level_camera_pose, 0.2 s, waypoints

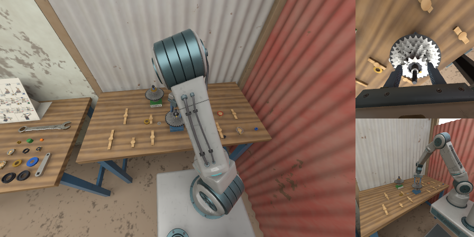R -8 589 498, -12 99 -11, 80 4 -60, 57. Base. Head -7 52. Camera 732, 0 79 61, 100 0 0
R498647374488599489580504440057 B500500500 E500500

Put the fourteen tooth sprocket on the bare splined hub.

R498648375489599488579502439047
